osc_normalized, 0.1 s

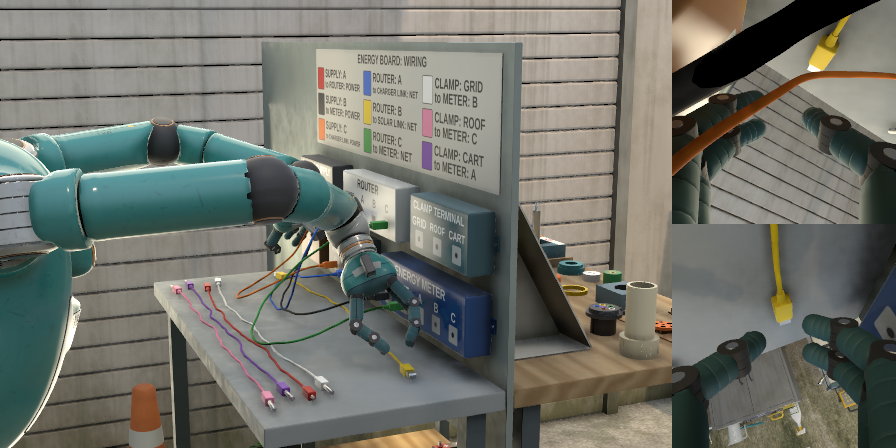R 606 -244 50, 13 -66 -74, 95 -13 28, 26, tips 0 -22 146, 12 21 147, -12 21 147. L 620 365 80, 6 72 -69, -87 -30 -39, 26, tips 0 22 145, 12 -21 147, -12 -21 147. Base. Camera 27 -1535 510, 34 92 -19, 94 -35 -1

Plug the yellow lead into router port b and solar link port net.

[0.000, 0.000, 0.006, 0.000, 0.000, 0.000, 0.60, 0.000, 0.000, 0.000, 0.000, 0.000, 0.000, 0.000, 0.000, 0.000, -0.035, -0.155, -0.095, -0.090, 0.185, -0.018, 0.59, 0.000, 0.000, 0.000, 0.000, 0.000, 0.000, 0.000, 0.000, 0.000, -0.002, -0.001, -0.001]
